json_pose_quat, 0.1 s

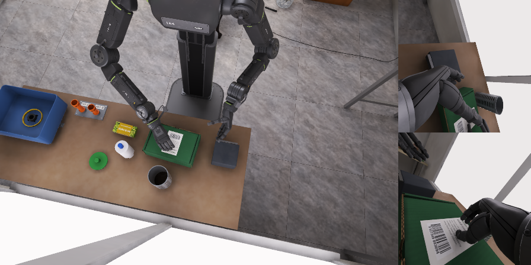R 534 5 861, 21 41 -89, 74 53 42, 23, tips 12 23 104, 17 58 105, 3 59 105, -10 59 102, -23 61 92. L 471 197 972, 70 -70 -14, -41 -56 72, 81, tips 12 10 103, 18 -89 104, 3 -90 105, -11 -90 102, -24 -87 86. Base. Camera 815 193 1935, -32 -6 -94, -20 98 1
{"right": {"position": [0.534, 0.005, 0.861], "rotation": [0.007, 0.426, 0.873, 0.237], "gripper": 0.023, "thumb": [0.012, 0.023, 0.104], "index": [0.017, 0.058, 0.105], "middle": [0.003, 0.059, 0.105], "ring": [-0.010, 0.059, 0.102], "little": [-0.023, 0.061, 0.092]}, "left": {"position": [0.471, 0.197, 0.972], "rotation": [0.470, 0.756, 0.015, 0.455], "gripper": 0.081, "thumb": [0.012, 0.010, 0.103], "index": [0.018, -0.089, 0.104], "middle": [0.003, -0.090, 0.105], "ring": [-0.011, -0.090, 0.102], "little": [-0.024, -0.087, 0.086]}, "base": [0.000, 0.000, 0.000]}

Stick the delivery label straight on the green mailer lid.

{"right": {"position": [0.535, 0.034, 0.859], "rotation": [0.008, 0.426, 0.873, 0.237], "gripper": 0.027, "thumb": [0.014, 0.019, 0.104], "index": [0.018, 0.058, 0.105]}, "left": {"position": [0.472, 0.198, 0.971], "thumb": [0.012, 0.010, 0.104], "index": [0.018, -0.090, 0.104], "middle": [0.004, -0.090, 0.105], "little": [-0.023, -0.088, 0.086]}}
